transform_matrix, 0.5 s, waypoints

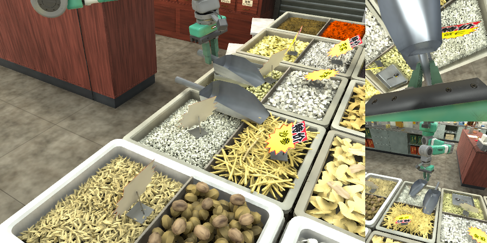R 584 111 188, 10 12 -99, -32 -94 -15, 18. Base. Camera 1013 -739 596, -44 70 -57, 85 53 0
matrix: 0.943 -0.317 0.104 0.584 -0.328 -0.936 0.124 0.111 0.058 -0.151 -0.987 0.188; gripper: 0.018
base: 0.000 0.000 0.000

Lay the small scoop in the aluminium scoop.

matrix: 0.982 -0.146 0.117 0.591 -0.163 -0.975 0.149 0.175 0.092 -0.166 -0.982 0.096; gripper: 0.000
